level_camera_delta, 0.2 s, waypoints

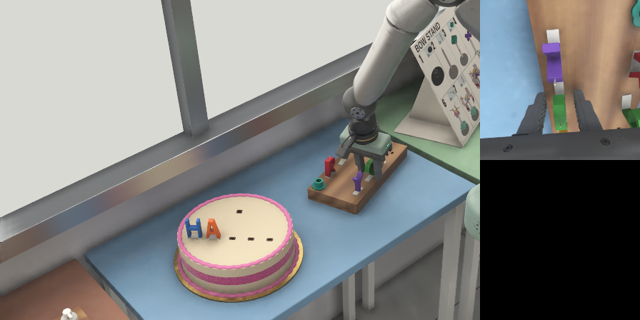R 210 1049 1444, 13 98 17, -81 0 58, 34. Camera 1882, -6 56 82, 99 10 0

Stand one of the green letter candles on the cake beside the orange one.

R500500500500500500476
